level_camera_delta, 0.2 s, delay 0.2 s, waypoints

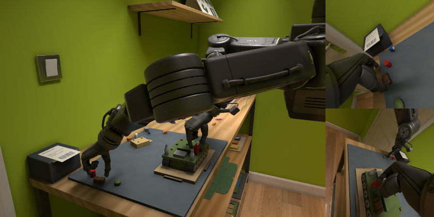R 102 317 675, 0 100 0, -95 0 -31, 6, tips 13 26 104, 13 51 105, 6 38 53, -8 36 47, -18 35 43. L -203 368 613, 0 100 0, 98 0 -20, 28, tips 13 -12 105, 13 -67 105, 5 -36 62, -8 -34 55, -18 -33 50. Base. Camera 411, 0 27 96, 100 2 0

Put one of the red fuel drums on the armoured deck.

R500508501500500500494t502514495i502486495m500500500r500500500l501498502 L501499501500500500501t500500500i500500500m500500499r500500499l500500500 B501500500
